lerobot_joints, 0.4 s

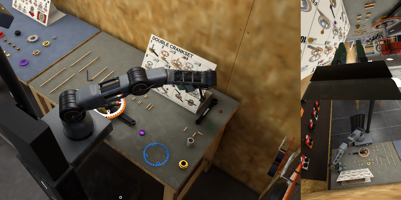R joints 43 66 41 35 106 49, 529 -290 195, 1 73 -68, -100 2 0, 28. Torso joints 584. Base. Camera -363 -723 1273, 51 36 -78, 58 -82 0
{"j1.pos": 42.5, "j2.pos": 65.8, "j3.pos": 40.7, "j4.pos": 34.8, "j5.pos": 105.8, "j6.pos": 48.6, "grip.pos": 30, "t1.pos": 584.0, "forward.pos": 0.0, "left.pos": 0.0, "turn_left.pos": 0.0}

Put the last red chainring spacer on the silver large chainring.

{"j1.pos": 47.8, "j2.pos": 64.0, "j3.pos": 44.6, "j4.pos": 48.2, "j5.pos": 82.4, "j6.pos": 71.5, "grip.pos": 30, "t1.pos": 584.0, "forward.pos": 0.3, "left.pos": 0.0, "turn_left.pos": 0.0}
